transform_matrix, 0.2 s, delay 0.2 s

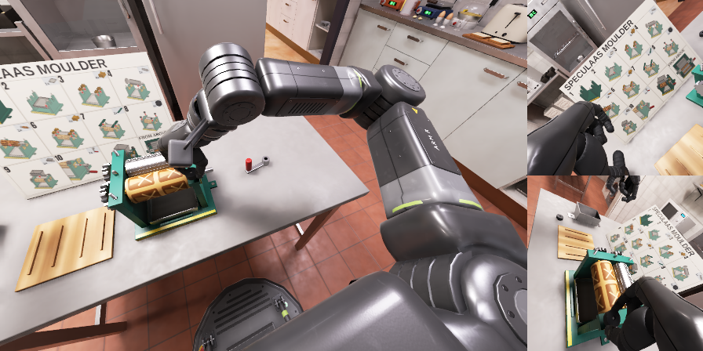R 407 -2 957, -1 0 -100, 64 76 0, 9, tips 13 31 123, 15 65 125, 7 45 63, -10 42 56, -22 42 51. L 512 378 1013, 0 0 -100, -98 19 0, 17, tips 17 -24 106, 17 -69 107, 6 -44 74, -10 -40 66, -21 -40 59. Base. Camera 141 -32 1265, 53 -29 -80, -40 -91 6
right matrix: -0.765 0.645 -0.006 0.407 0.645 0.765 0.000 -0.002 0.005 -0.004 -1.000 0.957; gripper: 0.009; thumb: 0.013 0.031 0.123; index: 0.015 0.065 0.125; middle: 0.007 0.045 0.063; ring: -0.010 0.042 0.056; little: -0.022 0.042 0.051
left matrix: -0.190 -0.982 0.001 0.512 -0.982 0.190 -0.003 0.378 0.002 -0.001 -1.000 1.013; gripper: 0.017; thumb: 0.017 -0.024 0.106; index: 0.017 -0.069 0.107; middle: 0.006 -0.044 0.074; ring: -0.010 -0.040 0.066; little: -0.021 -0.040 0.059
base: 0.000 0.000 0.000

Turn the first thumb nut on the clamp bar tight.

right matrix: -0.350 0.937 -0.002 0.408 0.937 0.350 0.001 0.000 0.001 -0.001 -1.000 0.958; gripper: 0.000; thumb: 0.023 0.074 0.099; index: 0.025 0.019 0.097; ring: -0.011 0.043 0.056; little: -0.021 0.041 0.051
left matrix: -0.190 -0.982 0.001 0.512 -0.982 0.190 -0.003 0.378 0.003 -0.002 -1.000 1.013; gripper: 0.018; little: -0.022 -0.039 0.058
